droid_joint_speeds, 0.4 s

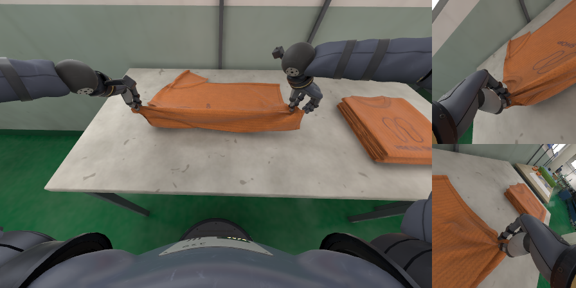R joints 115 42 -118 103 -104 98 -53, 547 -296 125, 1 0 -100, 32 -95 0, 17, tips 12 37 124, 21 50 126, 4 86 125, -13 63 122, -27 65 109. L joints -45 121 36 114 65 -43 64, 562 302 124, 10 0 -100, -99 2 -10, 0, tips 16 -34 125, 22 -50 125, 5 -49 126, -12 -46 121, -27 -87 110. Torso joints 592. Base. Head 0 55. Camera 123 0 492, 57 0 -82, 0 -100 0

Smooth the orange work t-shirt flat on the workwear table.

[-0.06, 0.12, -0.05, 0.33, -0.09, 0.01, 0.26, 0.98, 0.000, 0.000, 0.000, 0.000, 0.000, 0.000, 0.000, 0.000, 0.000, 0.000, 0.000, 0.000, 0.000, 0.000, 0.000, -0.02, -0.25, -0.09, 0.32, -0.46, -0.08, 0.28, 1.00, 0.000, 0.000, 0.000, 0.000, 0.000, 0.000, 0.000, 0.000, 0.000, 0.000, 0.000, 0.000, 0.000, 0.000, 0.000, 0.000, 0.000, 0.000, 0.000, 0.00, 0.00]
